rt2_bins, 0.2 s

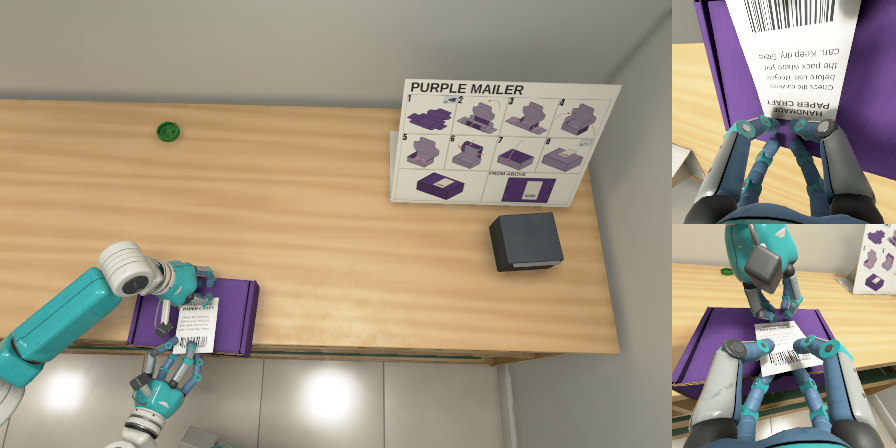R 488 79 930, 92 4 -38, -20 -80 -56, 33, tips 0 -23 123, 22 0 123, 0 23 123, -23 0 123. L 606 97 910, 14 -30 -95, -86 43 -26, 19, tips 0 16 123, 16 0 123, 0 -16 123, -18 0 124. Base. Camera 503 -214 1845, 32 10 -94, 31 -95 1

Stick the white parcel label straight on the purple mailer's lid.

0 131 126 128 128 128 131 188 128 128 128 128 128 128 128 128 128 128 128 128 128 128 128 128 128 128 200 128 128 128 128 128 128 128 128 128 128 128 128 128 128 128
